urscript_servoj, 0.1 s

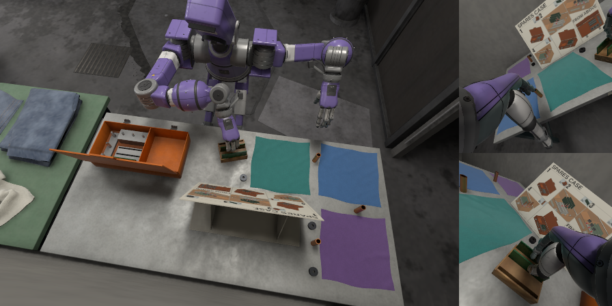R joints 128 14 -79 109 -122 85 -112, 503 107 77, 6 3 -100, 90 43 7, 13, tips 15 33 124, 21 61 125, 4 61 125, -12 61 122. L joints 136 109 -63 123 95 -88 21, 355 438 157, 0 0 -100, -100 -10 0, 96, tips 15 12 123, 21 -106 124, 4 -106 125, -13 -107 122. Torso joints 274. Base. Camera 1001 157 955, -46 -6 -89, -14 99 1
servoj([2.2383, 0.2498, -1.3790, 1.8980, -2.1277, 1.4765, -1.9564]) # right
rq_move(221) # right
set_thumb([0.015, 0.033, 0.124]) # right
set_index([0.021, 0.061, 0.125]) # right
set_middle([0.004, 0.061, 0.125]) # right
set_ring([-0.012, 0.061, 0.122]) # right
servoj([2.3661, 1.8966, -1.0929, 2.1550, 1.6508, -1.5337, 0.3699]) # left
rq_move(0) # left
set_thumb([0.015, 0.012, 0.123]) # left
set_index([0.021, -0.106, 0.124]) # left
set_middle([0.004, -0.106, 0.125]) # left
set_ring([-0.013, -0.107, 0.122]) # left
set_torso([0.274])
set_base([0.000, 0.000, 0.0000])

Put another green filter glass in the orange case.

servoj([2.2283, 0.2512, -1.3880, 1.9022, -2.1404, 1.4708, -1.9509]) # right
